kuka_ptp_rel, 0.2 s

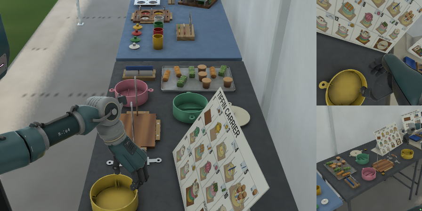R joints 81 43 -94 104 61 -76 71, 534 -105 146, -28 1 -96, 96 -9 -28, 40, tips 15 20 124, 21 74 126, 4 75 125, -12 75 122, -27 79 109. Torso joints 774. Base. Camera 777 -763 867, -18 80 -58, 98 21 -1

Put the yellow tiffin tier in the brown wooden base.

PTP_REL {A1 -2.04, A2 -2.79, A3 -2.05, A4 -4.91, A5 -1.96, A6 3.37, A7 0.25}
GRIP(30.4)
SET_thumb({thumb_x 0.0, thumb_y 1.7, thumb_z 0.0})
SET_index({index_x 0.0, index_y -1.0, index_z 0.0})
SET_little({little_x 0.0, little_y -3.4, little_z 0.1})
SET_torso({t1 -1.5})
